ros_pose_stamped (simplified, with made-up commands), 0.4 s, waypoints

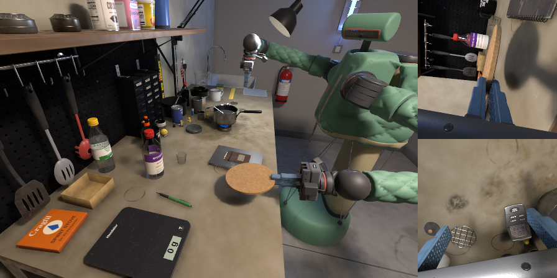R 632 111 219, 0 0 -100, 0 100 0, 110. L 470 779 87, 99 -1 -14, -14 4 -99, 7. Camera 563 1293 506, 20 -84 -50, -97 -25 2
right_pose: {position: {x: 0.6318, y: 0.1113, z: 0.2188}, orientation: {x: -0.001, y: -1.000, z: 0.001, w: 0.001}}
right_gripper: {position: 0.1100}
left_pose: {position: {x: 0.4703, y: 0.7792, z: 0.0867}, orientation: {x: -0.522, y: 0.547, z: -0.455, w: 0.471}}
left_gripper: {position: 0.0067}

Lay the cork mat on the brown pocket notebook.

right_pose: {position: {x: 0.6321, y: 0.1109, z: 0.2187}, orientation: {x: -0.001, y: -1.000, z: 0.001, w: 0.001}}
left_pose: {position: {x: 0.5228, y: 0.6715, z: 0.0938}, orientation: {x: -0.427, y: 0.665, z: -0.511, w: 0.338}}
left_gripper: {position: 0.0003}
